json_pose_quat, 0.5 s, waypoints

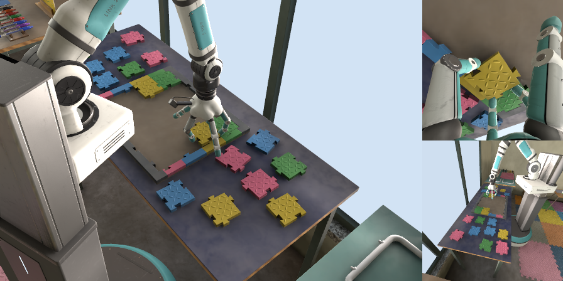R 478 -143 34, 0 0 -100, 93 -35 0, 82, tips 0 -49 146, 109 -35 133, 29 39 146, -29 40 146, -106 -34 135. Base. Camera -363 -617 938, 63 34 -70, 50 -86 3
{"arm": {"position": [0.478, -0.143, 0.034], "rotation": [0.002, 0.823, 0.568, -0.001], "gripper": 0.082, "thumb": [0.000, -0.049, 0.146], "index": [0.109, -0.035, 0.133], "middle": [0.029, 0.039, 0.146], "ring": [-0.029, 0.040, 0.146], "little": [-0.106, -0.034, 0.135]}, "base": [0.000, 0.000, 0.000]}

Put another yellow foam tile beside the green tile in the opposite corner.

{"arm": {"position": [0.478, -0.144, 0.033], "gripper": 0.085, "thumb": [0.000, -0.051, 0.146], "middle": [0.030, 0.041, 0.146], "ring": [-0.030, 0.041, 0.147]}}
